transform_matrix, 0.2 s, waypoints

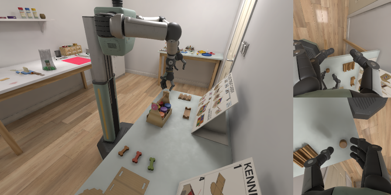R 422 82 53, 0 -1 -100, -81 58 0, 44, tips 0 -32 145, 23 29 147, 0 30 146, -23 29 147. L 521 282 173, 34 3 -94, 90 -31 31, 41, tips 0 30 145, 23 -101 131, 0 -29 147, -23 -102 129. Base. Camera 421 -958 566, -15 85 -51, 98 18 2
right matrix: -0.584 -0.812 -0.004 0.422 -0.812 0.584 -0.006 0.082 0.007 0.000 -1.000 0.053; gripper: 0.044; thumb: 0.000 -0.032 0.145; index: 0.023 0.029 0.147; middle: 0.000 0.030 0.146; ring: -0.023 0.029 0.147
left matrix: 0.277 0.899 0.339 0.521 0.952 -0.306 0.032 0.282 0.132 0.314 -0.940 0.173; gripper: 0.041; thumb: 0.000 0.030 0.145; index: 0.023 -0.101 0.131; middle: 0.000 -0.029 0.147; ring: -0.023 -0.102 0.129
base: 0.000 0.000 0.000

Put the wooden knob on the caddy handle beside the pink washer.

right matrix: -0.584 -0.811 0.002 0.422 -0.811 0.584 0.000 0.084 -0.001 -0.002 -1.000 0.033; gripper: 0.025; thumb: 0.000 -0.021 0.145; index: 0.023 0.018 0.147; middle: 0.000 0.019 0.146; ring: -0.023 0.019 0.147
left matrix: 0.277 0.899 0.339 0.521 0.951 -0.306 0.033 0.282 0.133 0.313 -0.940 0.173; gripper: 0.042; thumb: 0.000 0.031 0.144; index: 0.023 -0.103 0.129; middle: 0.000 -0.029 0.146
